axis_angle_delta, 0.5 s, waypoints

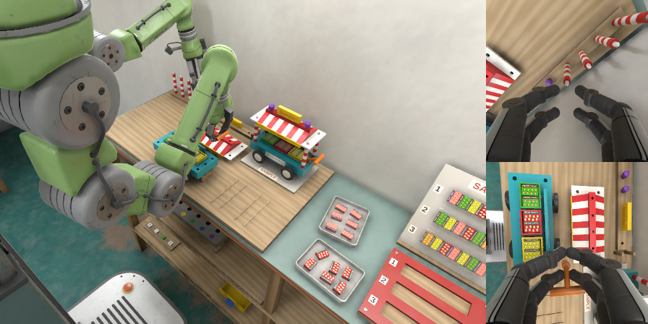R 488 -53 154, 14 24 -96, 99 2 15, 0, tips 19 -7 146, 18 6 146, -18 9 147, -18 -11 147. L 685 216 145, 14 -15 -98, 68 73 -1, 20, tips 18 18 147, 18 -18 147, -18 -18 146, -18 18 147. Base. Camera -24 -585 732, 56 46 -69, 66 -75 4

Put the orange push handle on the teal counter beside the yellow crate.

right position: -6.0 -1.5 -3.4; rotation: 0.32 0.89 -0.32 1.0; gripper: 0.0; thumb: 0.0 0.2 -0.1; index: 0.0 -0.2 -0.1; middle: 0.0 -0.7 -0.3; ring: 0.0 0.7 -0.3
left position: 0.0 0.0 0.0; rotation: 0.81 -0.57 0.14 0.1; gripper: 1.9; thumb: 0.0 0.0 0.0; index: 0.0 0.0 0.0; middle: 0.0 0.0 0.1; ring: 0.0 0.1 0.0
